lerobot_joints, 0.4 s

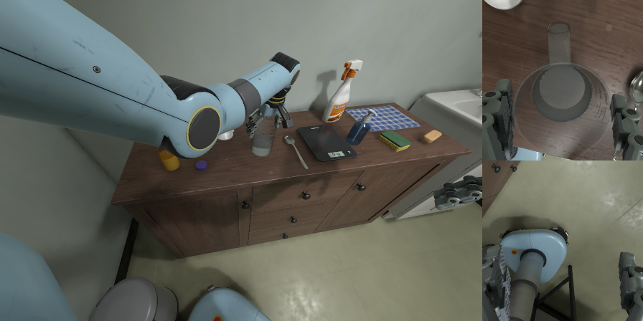R joints 29 0 82 0 -113 0, 509 -241 975, -5 0 -100, 0 -100 0, 104. L joints 38 -2 53 -15 -83 60, 603 276 905, 13 22 -97, 85 -53 -1, 93. Torso joints 603. Camera 137 46 1283, 56 40 -73, 58 -82 0
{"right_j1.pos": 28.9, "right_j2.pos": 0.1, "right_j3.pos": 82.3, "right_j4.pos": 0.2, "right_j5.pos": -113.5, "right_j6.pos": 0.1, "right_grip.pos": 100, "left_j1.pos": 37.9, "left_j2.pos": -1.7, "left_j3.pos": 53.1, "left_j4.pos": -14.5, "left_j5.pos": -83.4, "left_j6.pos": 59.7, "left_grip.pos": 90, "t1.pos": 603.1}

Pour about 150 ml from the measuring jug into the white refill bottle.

{"right_j1.pos": 28.9, "right_j2.pos": 0.1, "right_j3.pos": 82.3, "right_j4.pos": 0.3, "right_j5.pos": -113.5, "right_j6.pos": 0.1, "right_grip.pos": 100, "left_j1.pos": 38.3, "left_j2.pos": -1.8, "left_j3.pos": 51.4, "left_j4.pos": -14.9, "left_j5.pos": -82.6, "left_j6.pos": 62.0, "left_grip.pos": 75, "t1.pos": 603.2}
